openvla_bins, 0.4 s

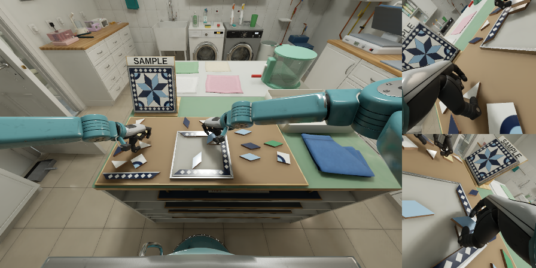R 46 18 601, -1 67 75, -62 -59 52, 17, tips 17 25 107, 17 69 107, 6 45 63. L -253 43 596, 0 66 75, -36 70 -61, 30, tips 16 -16 107, 16 -78 108, 6 -43 74. Base. Head 0 49. Camera 510, 0 -66 -75

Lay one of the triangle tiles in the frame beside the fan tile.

111 140 126 128 115 113 4 128 128 128 128 128 128 128 128 128 123 130 129 128 128 130 82 128 128 128 128 128 128 128 128 128 128 128 128 128 128
